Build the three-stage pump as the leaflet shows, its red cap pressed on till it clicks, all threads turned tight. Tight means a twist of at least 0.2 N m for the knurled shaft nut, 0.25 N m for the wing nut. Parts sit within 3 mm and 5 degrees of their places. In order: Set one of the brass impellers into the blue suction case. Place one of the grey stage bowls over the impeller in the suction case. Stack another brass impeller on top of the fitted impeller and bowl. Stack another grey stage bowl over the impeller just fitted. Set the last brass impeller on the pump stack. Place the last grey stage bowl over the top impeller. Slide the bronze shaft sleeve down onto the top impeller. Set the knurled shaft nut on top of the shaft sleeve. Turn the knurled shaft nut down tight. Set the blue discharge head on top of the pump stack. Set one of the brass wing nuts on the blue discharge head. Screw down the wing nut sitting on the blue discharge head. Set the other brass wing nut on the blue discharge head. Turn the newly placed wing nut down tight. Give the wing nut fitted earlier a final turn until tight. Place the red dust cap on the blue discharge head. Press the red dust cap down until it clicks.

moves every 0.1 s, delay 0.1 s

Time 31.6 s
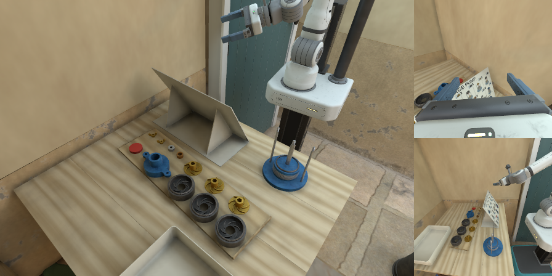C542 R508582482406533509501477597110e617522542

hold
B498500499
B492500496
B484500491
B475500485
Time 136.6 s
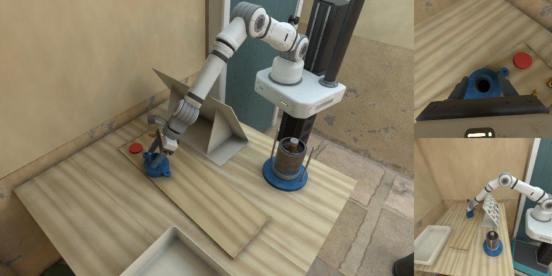C542 R444679418442580484473500596068e530572480

hold
hold
R500500500500500500460
R500500500500500500460
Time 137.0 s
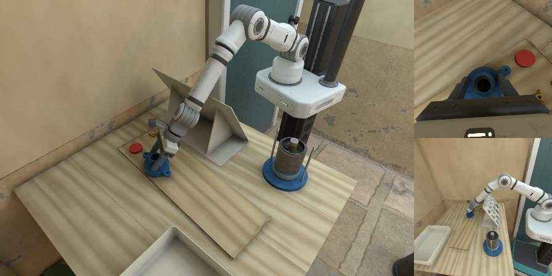C542 R444681418442580483473500596068e529575479

R500500500500500500460
R501499500500500500460
R500499500500500500460
R500499500500500500490
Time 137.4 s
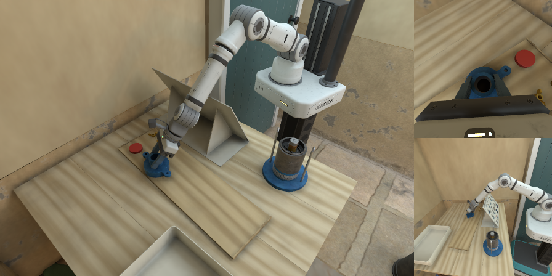C542 R444682418442580484473500596048e529575479

R500499500500500500490
R500499500500500500490
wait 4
R509490496
R520480492
R533468485
R542461482
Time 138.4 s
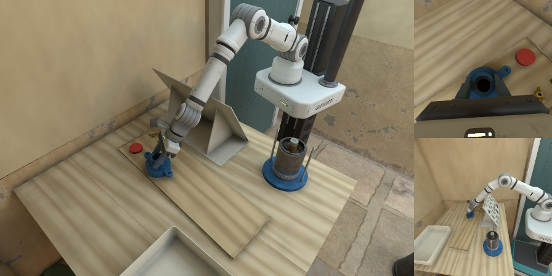C542 R447680417443580484473500596048e531572478

R547463478
R549468476
R551473475
R552475476
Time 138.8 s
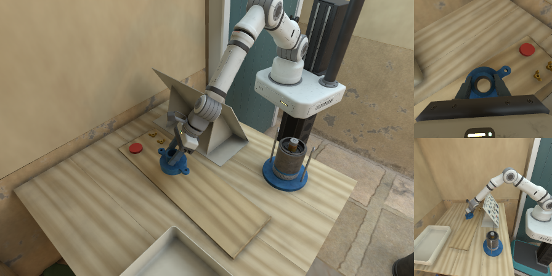C542 R464667409442580484473500596048e543562477

R553475478499501500500
R554475481
R555474489
R556474497
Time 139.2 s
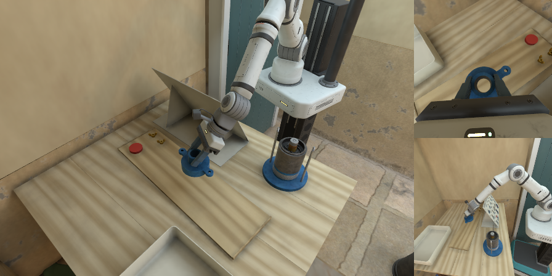C542 R485658400442580484474500597048e555555475

R556474506500500500500
R556476513
R555478517
R555478519
